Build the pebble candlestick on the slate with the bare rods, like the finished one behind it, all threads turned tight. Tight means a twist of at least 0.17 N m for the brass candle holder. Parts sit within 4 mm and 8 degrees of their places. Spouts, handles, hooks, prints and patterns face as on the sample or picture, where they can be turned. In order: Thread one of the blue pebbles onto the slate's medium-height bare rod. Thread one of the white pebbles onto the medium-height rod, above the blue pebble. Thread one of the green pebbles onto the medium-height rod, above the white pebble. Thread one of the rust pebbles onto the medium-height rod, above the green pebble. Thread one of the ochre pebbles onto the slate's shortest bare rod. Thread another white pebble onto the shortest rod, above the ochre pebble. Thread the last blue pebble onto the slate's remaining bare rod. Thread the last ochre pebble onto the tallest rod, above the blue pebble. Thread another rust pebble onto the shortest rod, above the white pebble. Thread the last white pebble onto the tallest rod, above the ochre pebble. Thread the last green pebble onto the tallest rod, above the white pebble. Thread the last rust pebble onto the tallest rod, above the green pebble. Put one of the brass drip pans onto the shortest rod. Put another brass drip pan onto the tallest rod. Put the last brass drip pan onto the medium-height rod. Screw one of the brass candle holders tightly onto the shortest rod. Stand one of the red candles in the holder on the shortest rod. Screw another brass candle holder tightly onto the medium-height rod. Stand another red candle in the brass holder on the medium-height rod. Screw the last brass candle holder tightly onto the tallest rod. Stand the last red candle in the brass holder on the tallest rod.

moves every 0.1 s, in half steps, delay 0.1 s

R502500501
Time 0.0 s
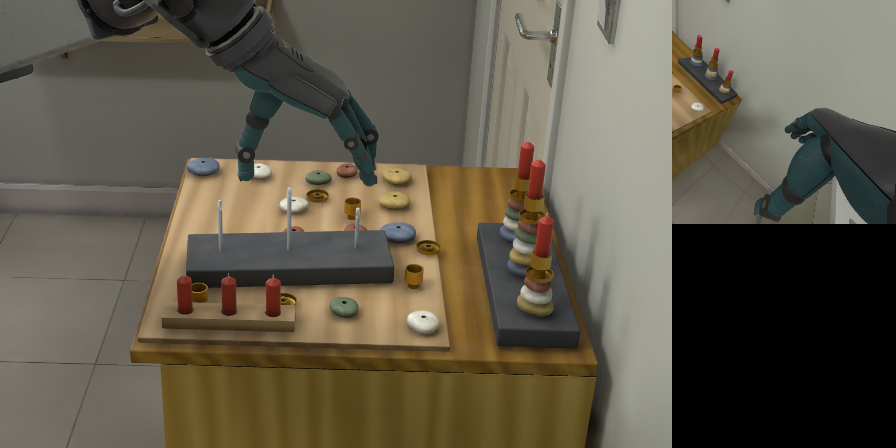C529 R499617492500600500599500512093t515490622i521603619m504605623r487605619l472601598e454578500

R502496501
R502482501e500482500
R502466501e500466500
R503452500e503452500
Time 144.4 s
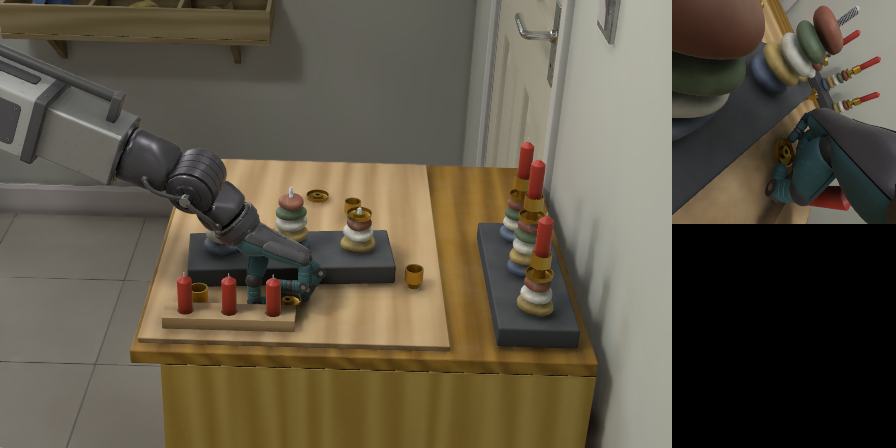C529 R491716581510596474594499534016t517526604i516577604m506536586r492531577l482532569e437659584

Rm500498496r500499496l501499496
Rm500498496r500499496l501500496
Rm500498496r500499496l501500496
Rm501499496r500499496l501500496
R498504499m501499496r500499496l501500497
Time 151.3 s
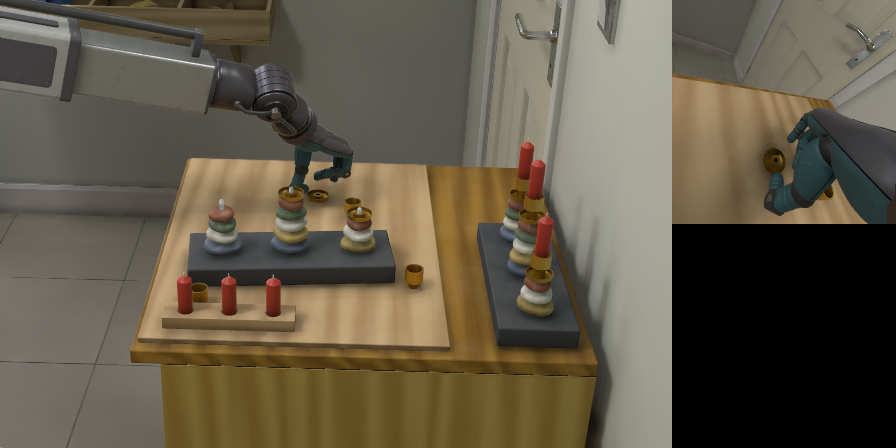C529 R501710665500600500574500567028t515515608i516580607m506536586r491532578l482533570e459655636

R501522498t501503498i501497498m500500498r500500498l500500499
R501518498t501501499i500500498m500500501r500501500l500500501
R501514498t500501500i500499500m500500501r500500499l500500501
Ri500501499r500500501
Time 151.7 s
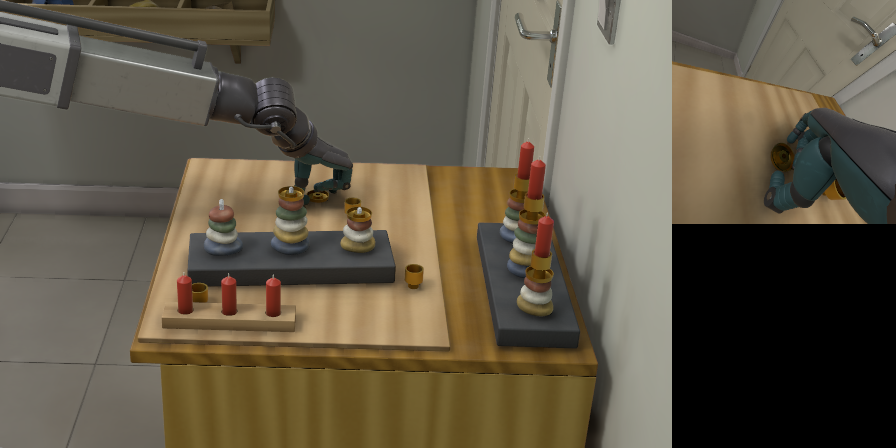C529 R501716665500600500574500567025t516517607i516578607m506536586r491531577l482532570e459659636

Rt500499500i500500499
Rt501499500
hold
Rt501503499i500497500r500500499
Rt501504498i500495500
Rt501504498
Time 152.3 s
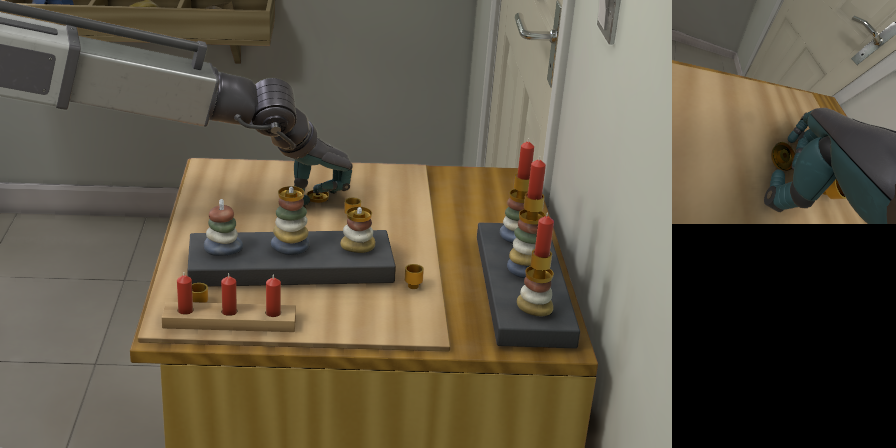C529 R501716665500600500574500567023t516519606i516578605m506536587r492531579l482532571e459660636

Rt501504499
Rt501505500i501496501
hold
Ri500496501
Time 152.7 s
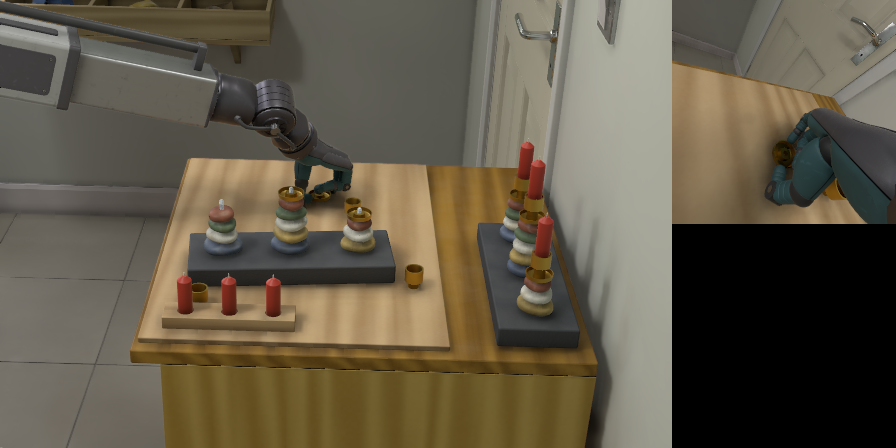C529 R501716665501600501574499567016t517524604i517576605m506536587r492531578l482532571e459660636

Rt499498500i500499500
Rt499501499i500496499m500499497r500499497l501500498
Rm500498496r500499496l502499496
Rt500502499m500498496r500499496
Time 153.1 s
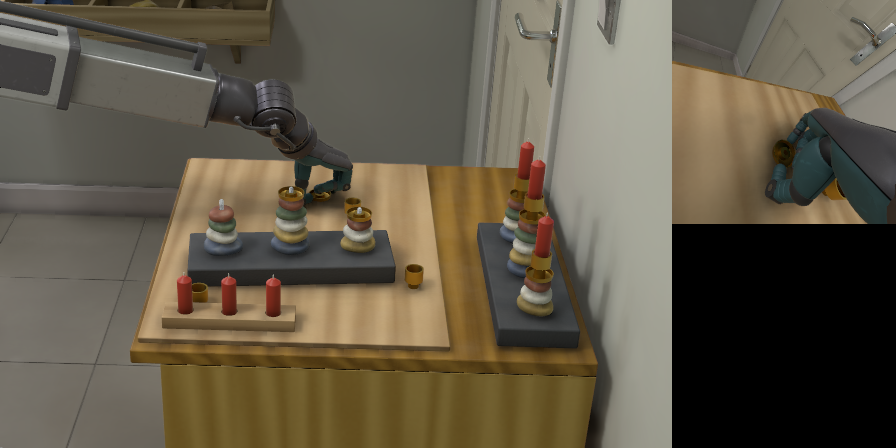C529 R501716665501600501574499567016t517525604i517576604m506536586r492531578l482532570e459660636

Ri500496500m500498496r500499496l502499496
Rm500498496r500499496l501499496
Rm501499496r500499496l501499496
Rm501499496r500499496l501500497
